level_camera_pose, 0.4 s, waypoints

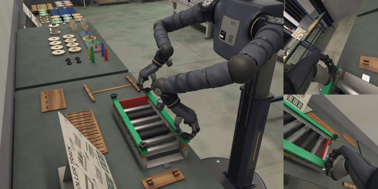R 17 716 1346, 0 100 0, -97 -1 -25, 27, tips 15 25 124, 24 67 125, 6 67 125, -10 43 56, -22 42 51. L 165 717 948, 0 100 0, -95 0 31, 27, tips 15 -25 125, 24 -68 125, 6 -67 125, -10 -43 56, -22 -42 50. Base. Camera 830, -1 49 87, 100 2 0
R504679586500600500403499475027t500500500i500500500m500500500r500500500l500500500 L541679487500600500405500531027t500500500i500500500m500500500r500500500l500500500 B500500500

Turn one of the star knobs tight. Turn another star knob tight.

R505679586500600500404500472013t501503500i500498500m500499500 L541679487500600500404500528013t500497500i500501500m500501500
